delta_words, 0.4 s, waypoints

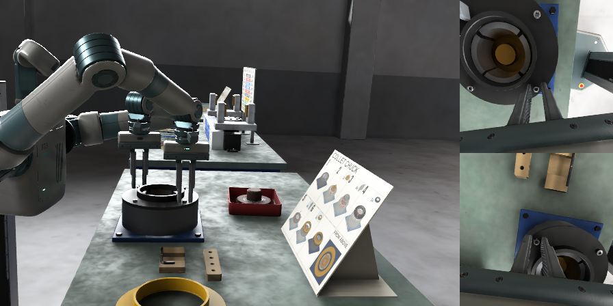R -112 403 1312, 0 100 0, -99 0 -14, 21. L -271 403 1438, 0 100 0, -96 0 -26, 21. Base. Camera 520, 1 20 98, 100 -5 0

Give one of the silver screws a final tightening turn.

R up 23 near 7 tipaway 0 L right 3 up 21 tipaway 0 open 5 B500500500
